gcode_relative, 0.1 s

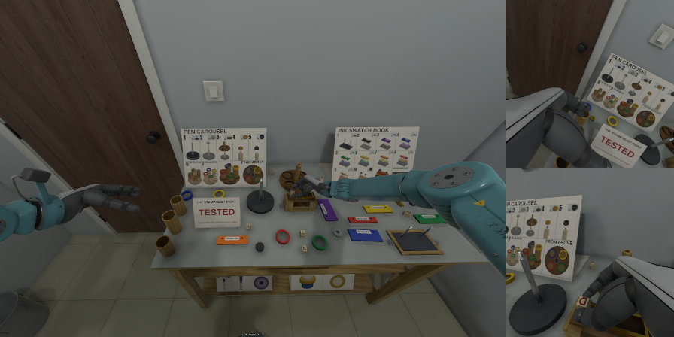R 609 -190 100, 2 69 -72, 100 -2 2, 9, tips 16 28 124, 16 60 126, 6 45 63. L 415 304 304, 30 -79 -53, -78 -53 34, 96, tips 15 12 123, 21 -106 124, 4 -106 125. Base. Camera 123 -2 653, 76 -2 -65, -2 -100 0

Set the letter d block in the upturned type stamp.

T1 G91 G1 X0.3 Y0.3 Z0.0 A0.0 B0.0 C0.0 S0.0
